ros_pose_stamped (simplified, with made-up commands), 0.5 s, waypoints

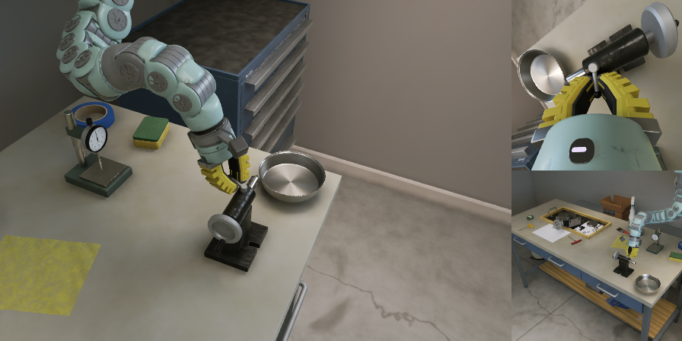R 616 -141 132, 37 5 -93, -30 -94 -18, 5. Camera 851 -639 643, -27 70 -66, 92 40 5
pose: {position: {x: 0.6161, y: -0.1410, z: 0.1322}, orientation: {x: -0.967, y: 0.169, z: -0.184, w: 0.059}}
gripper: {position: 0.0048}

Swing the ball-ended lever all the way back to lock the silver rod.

pose: {position: {x: 0.6138, y: -0.1486, z: 0.1311}, orientation: {x: -0.985, y: -0.005, z: -0.173, w: 0.011}}
gripper: {position: 0.0001}
